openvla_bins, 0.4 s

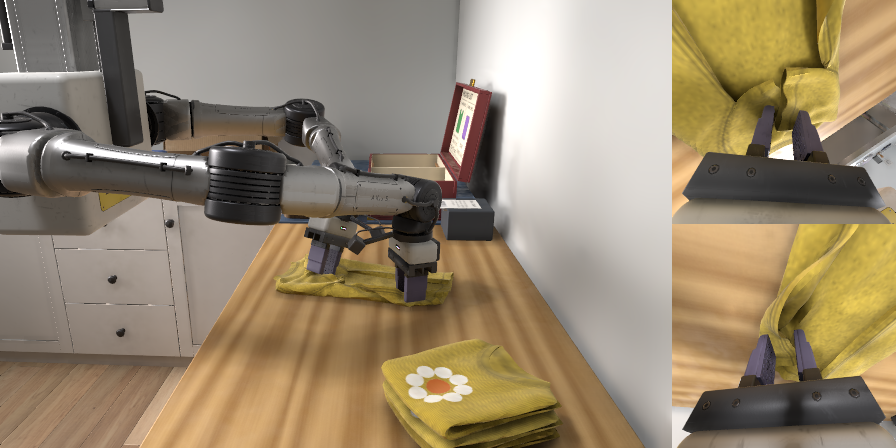R 135 121 948, 1 95 31, -29 -29 91, 26. L -28 87 1042, -26 96 -1, -61 -18 -77, 26. Base. Camera 427, -1 -95 -31

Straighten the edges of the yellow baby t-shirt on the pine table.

128 128 128 128 128 128 54 128 128 128 128 128 128 54 128 128 128
